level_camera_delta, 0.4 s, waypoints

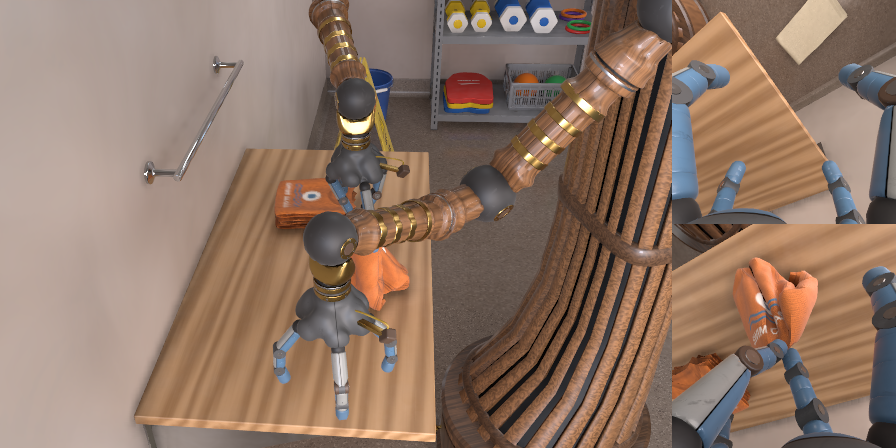R 23 861 1260, 1 100 0, -96 1 -27, 0, tips 0 -8 182, 116 0 177, 2 9 183, -116 0 177. L -26 891 832, 0 100 0, 11 0 -99, 160, tips 0 90 179, 89 0 179, 0 -90 179, -89 0 179. Base. Camera 1080, -2 57 82, 100 3 0

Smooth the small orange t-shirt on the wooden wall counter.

R457515489500500501500t500531479i501500499m498455469r500500500 L500500500500500500501t500500500i500500500m499500500r500500500 B500500500
